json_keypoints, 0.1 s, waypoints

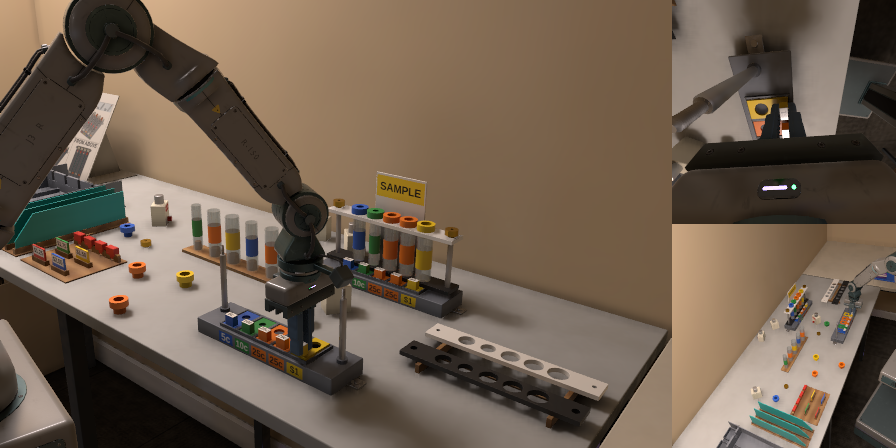R 520 -124 57, 1 0 -100, -97 -22 -1, 11. Base. Camera -10 -868 582, 59 74 -33, 78 -62 2
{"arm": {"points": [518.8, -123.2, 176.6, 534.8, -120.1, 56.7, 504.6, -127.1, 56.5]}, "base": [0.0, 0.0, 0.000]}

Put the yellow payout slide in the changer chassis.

{"arm": {"points": [519.9, -123.0, 173.9, 532.9, -120.4, 53.9, 507.5, -126.3, 53.8]}}
